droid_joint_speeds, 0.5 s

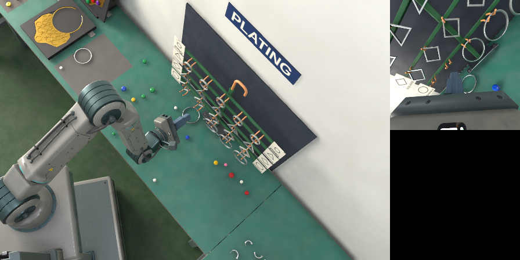R joints 59 56 -15 123 -11 -76 58, 277 -555 91, 48 -84 -24, -70 -20 -68, 0. Torso joints 502. Base. Camera -181 -359 1485, 28 -15 -95, -21 -97 9

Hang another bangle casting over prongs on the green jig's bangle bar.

[-0.30, -0.08, -0.11, 0.13, 0.38, 0.40, -0.42, 0.27, 0.000, 0.000, 0.000, 0.000]
